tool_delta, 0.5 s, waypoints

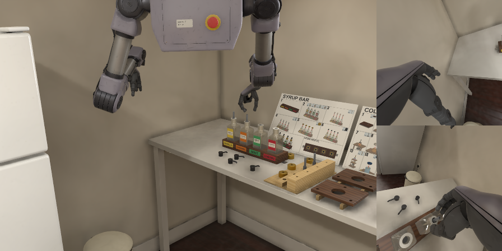R 292 472 1815, 9 99 -6, -94 11 31, 34, tips 15 23 124, 23 71 125, 5 71 125, -11 40 66, -27 38 59. L -262 347 1740, 0 100 0, -8 0 -100, 96, tips 15 12 123, 26 -105 124, 5 -106 125, -16 -106 122, -40 -102 103. Base. Camera 703, -1 29 96, 100 4 0

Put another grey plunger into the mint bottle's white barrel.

R620352577494496474501t500501500i500500500m500500500r500500500l500500500 L500500500500500500500t500500500 B500500500
